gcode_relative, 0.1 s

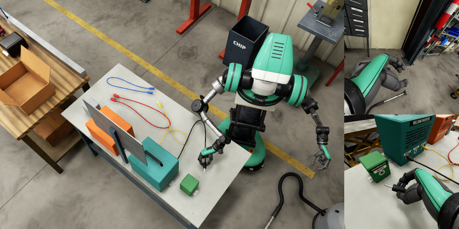R 559 -258 84, 56 9 -83, 7 -100 -6, 15, tips 14 33 124, 24 62 125, 7 64 125, -10 43 56, -22 42 50. L 445 403 194, 71 -41 -57, -51 -86 0, 28, tips 15 -26 124, 24 -68 125, 6 -69 126, -10 -40 66, -21 -39 60. Base. Camera 1249 -289 1936, -47 -13 -87, -25 97 -1

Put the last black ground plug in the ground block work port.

T1 G91 G1 X0.7 Y-0.2 Z-0.3 A2.1 B0.0 C-3.3 S0.0
